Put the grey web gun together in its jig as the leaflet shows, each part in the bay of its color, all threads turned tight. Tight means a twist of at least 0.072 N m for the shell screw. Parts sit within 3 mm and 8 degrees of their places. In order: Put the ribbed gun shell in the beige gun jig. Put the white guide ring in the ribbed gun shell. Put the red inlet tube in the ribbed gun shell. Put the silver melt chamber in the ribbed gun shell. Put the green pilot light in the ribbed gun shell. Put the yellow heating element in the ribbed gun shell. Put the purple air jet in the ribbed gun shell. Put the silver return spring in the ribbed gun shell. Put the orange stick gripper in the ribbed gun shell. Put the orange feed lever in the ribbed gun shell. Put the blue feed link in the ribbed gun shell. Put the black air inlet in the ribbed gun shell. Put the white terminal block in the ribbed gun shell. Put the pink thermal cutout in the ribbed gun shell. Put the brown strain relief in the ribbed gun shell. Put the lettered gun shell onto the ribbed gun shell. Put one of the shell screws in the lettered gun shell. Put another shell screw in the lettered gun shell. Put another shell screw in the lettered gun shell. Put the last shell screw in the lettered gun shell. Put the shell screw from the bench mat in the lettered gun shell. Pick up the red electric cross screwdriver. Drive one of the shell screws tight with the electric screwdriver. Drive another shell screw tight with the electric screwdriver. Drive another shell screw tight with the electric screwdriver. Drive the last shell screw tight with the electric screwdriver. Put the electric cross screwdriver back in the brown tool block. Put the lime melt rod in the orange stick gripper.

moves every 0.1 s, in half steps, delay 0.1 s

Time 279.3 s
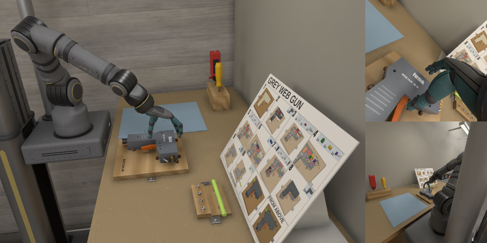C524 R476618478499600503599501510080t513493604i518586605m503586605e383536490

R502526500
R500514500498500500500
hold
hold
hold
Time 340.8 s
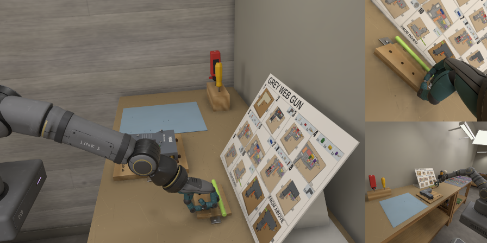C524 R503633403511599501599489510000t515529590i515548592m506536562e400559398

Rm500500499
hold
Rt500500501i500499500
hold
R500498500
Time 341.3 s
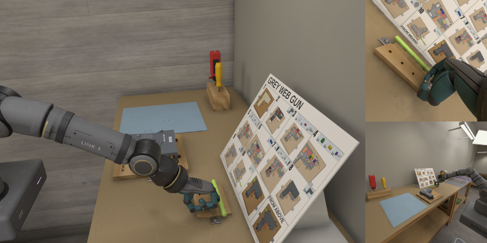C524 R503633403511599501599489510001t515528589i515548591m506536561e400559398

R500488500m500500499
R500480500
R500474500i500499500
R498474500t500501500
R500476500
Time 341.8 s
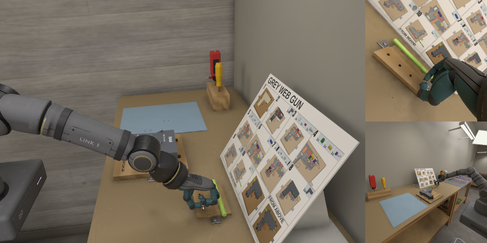C524 R503630403511599501599489511001t515528590i515547592m506536560e400558399

R500480500
Ri500499500
R500494498
hold
hold
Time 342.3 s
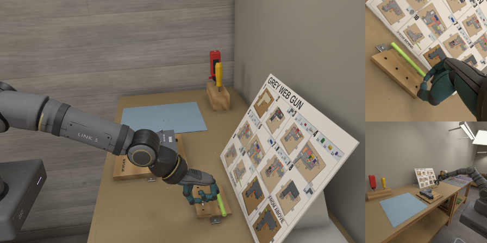C524 R503627403511599501599489511001t515528590i515547592m506536560e399557399

hold
R500474502
R496452508
R483440532
R466446561
R452456589500498502500
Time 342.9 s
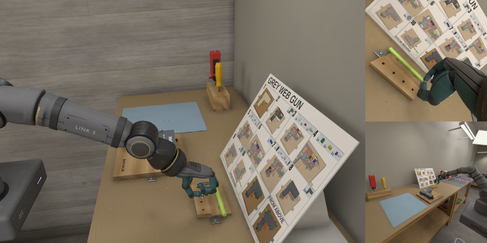C524 R503623404511599501599489510001t515528590i515547592m506536560e397554400

R445466604
R443474608
R441482612500500502500
R441490612
R441498612
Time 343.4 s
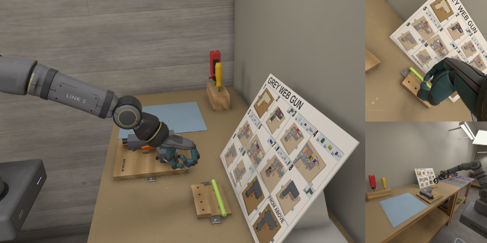C524 R492614425510599501599490511001t515528590i515547592m506536560e389541412

R441506612500500502500
R441514610
R441520610
R443524606500500502500
R452524589
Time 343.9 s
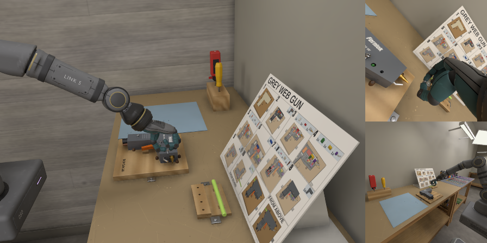C524 R480616447510600501599490511001t515528590i515547592m506536560e382535427

R464522569
R479514541e495500520
R489508518
hold
hold
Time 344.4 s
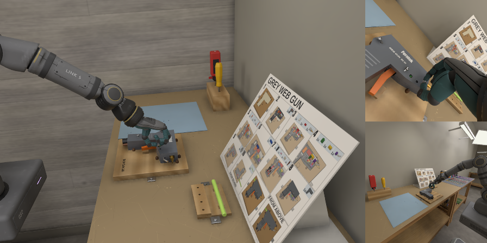C524 R472620462509600501599491511001t515528590i515547592m506536560e379534435

hold
hold
R508502506498500512500
R512506512497500524500
R514508512497500534500
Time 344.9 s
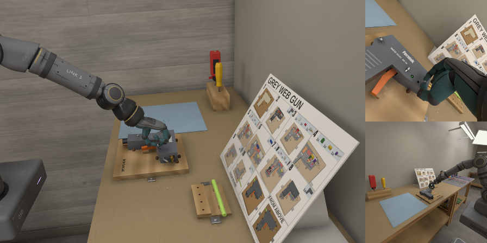C524 R472620463508600501599492511001t515528590i515547592m506536560e380534434

R510508508497500538500
R506506504499498532500
R502504500499498522500
R502504500500500512500
R500504498
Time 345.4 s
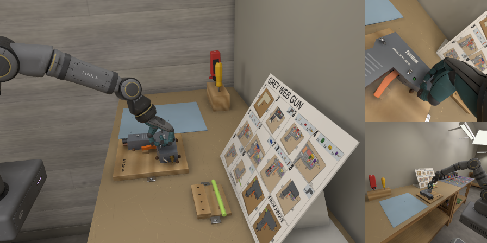C524 R473622465484599498598516511001t515528590i515547592m506536560e389540431

R502504498
R504502498
R504502500500500494500
R502500500500500486500
R498500498501500476500
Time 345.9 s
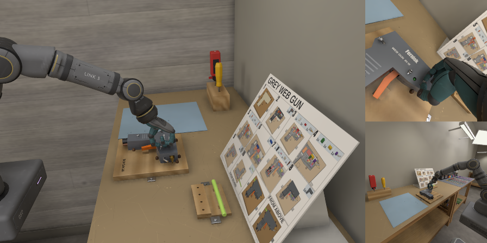C524 R474623465484599498598516511001t515528590i515547592m506536560e390540431

R496500498503500468500
R494500498505500466500i500498499
R492500498505500468500t500501500
R494498498503498478500
hold
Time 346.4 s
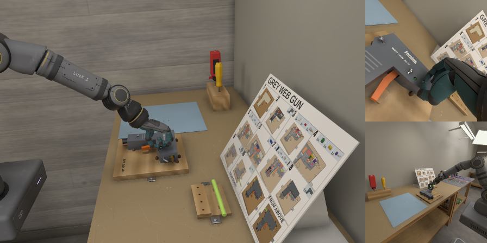C524 R474623464504600500599496511000t515529590i516546592m506536560e383536435

hold
hold
R500500500
hold
hold
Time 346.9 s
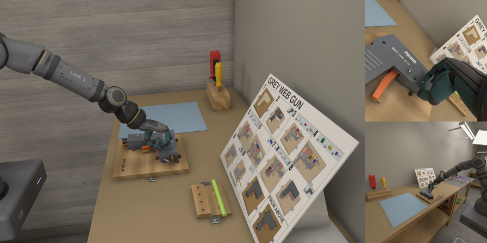C524 R473623464509600501599491512000t514529591i516546591m506536560e382535436

hold
hold
hold
hold
hold
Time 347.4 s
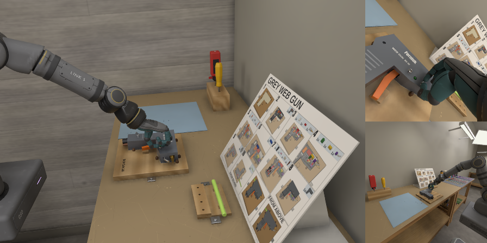C524 R473623464509600501599491512000t514529590i516546591m506536560e381535437

hold
hold
hold
hold
hold
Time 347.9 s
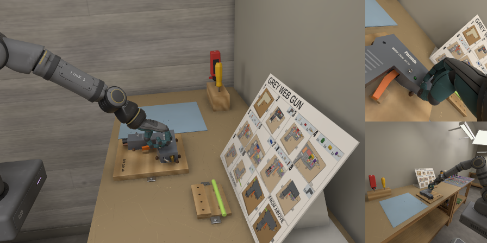C524 R473623464509600501599491512000t514529590i516546591m506536560e382535436

hold
R502502498
hold
R502502500
hold
R500502502
R500502500
R498502498
R500504498
hold
R502504498
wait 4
Rt500499500i500501500
Rt500498500i500502500
Rt500497500i500503500
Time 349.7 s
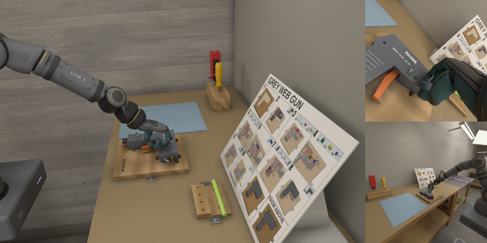C524 R473623465509600501599491512000t514529590i516546591m506536560e382536437

Rt500497500i499503500
Rt500497500i499503500
Rt500499500i499504500m500500501
R500498498t501500500
R498486496m500500502
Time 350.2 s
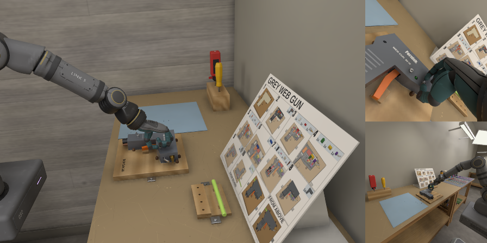C524 R473623465509600501599491512006t514525590i515551591m506536560e382536437

R496474494
R490470492500502498500
R486474490
R488482492502500498500
R494490494502500498500
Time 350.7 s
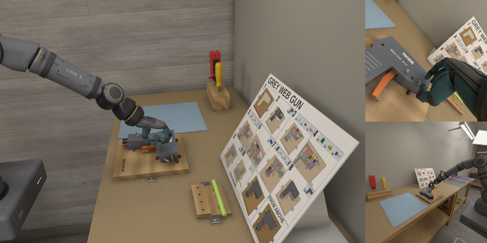C524 R472619464510600501599490511006t515526590i515553591m506536562e379534435

hold
hold
hold
R491486522498484500500
R477476551498466502500
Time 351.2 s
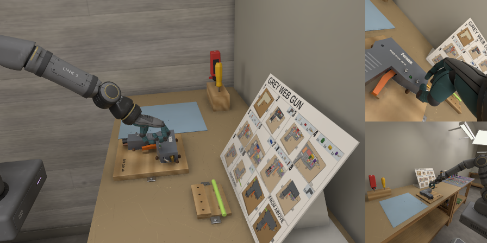C524 R471618463510599502599489511006t515526590i515553591m506536562e377533435

R460466587498442504500
R445466616498424504500t500498500i500502500
R436474636498410504500
R432486646500404504500
R432500648500402504500
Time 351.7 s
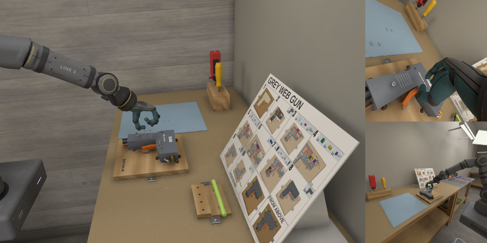C524 R461613484507600503583493555008t515524590i515554591m506536562e378533428

R434514644500406504500
R440528628500416502500e594572493
R451542605500432502500
R468554569500454502500
R483564536
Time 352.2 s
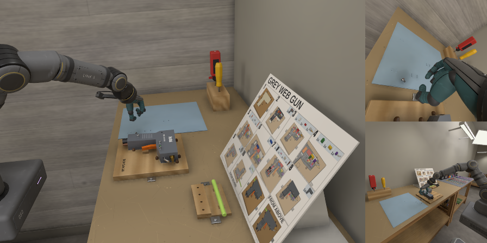C524 R450616509503600504541495591009t515524590i515555591m506536562e395544424

R492566512502490500500
R498562502
R500542498
R500522498500500500500
hold
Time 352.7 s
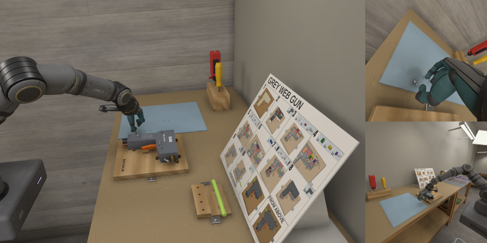C524 R448629514502600505530495595009t515524590i515555591m506536562e402552426

R500502498
hold
hold
R500498500500508500500
R498498500500514500500
hold
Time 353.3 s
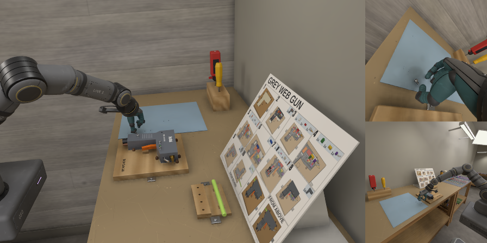C524 R448630514502600505533495594009t515524590i515555591m506536562e402552427

hold
hold
hold
R496510504
R492520510
R490532512
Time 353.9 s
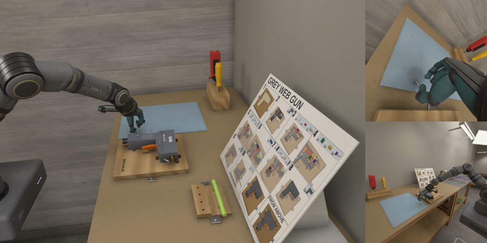C524 R447630514502600505536495593009t515524590i515555591m506536562e400550428

R492534508
R496524504
Rt500502500i500498500
R500504500502502500500t500504500i500496500
Ri500496500
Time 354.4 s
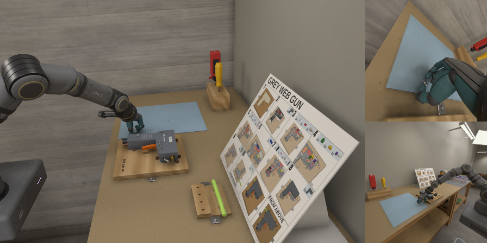C524 R446636516502600504536495593009t515524590i515555591m506536562e401551431

R500502498t500503500i501495500
Ri501495500
Rt500502500i501495500
Ri500495500
Rt500499500i499500500
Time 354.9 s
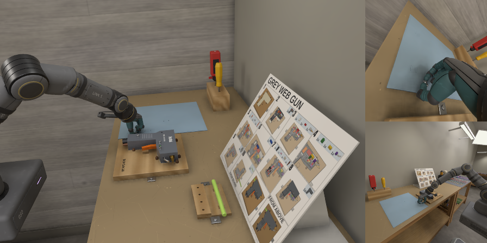C524 R446636516502600505537494593001t515528590i516547592m506536562e401551431

Rt500500499i500500499m500500499
Rm500500498
Rt500502500i500498500
R500494498m500500498
R500486498
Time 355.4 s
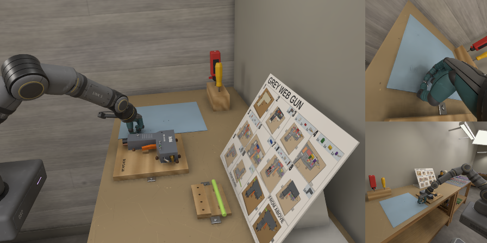C524 R446636516502600505537494593001t515528589i516547591m506536561e401552431

R500478498m500500498
R500474500i500498499
R500474500
R502474500
R502478498
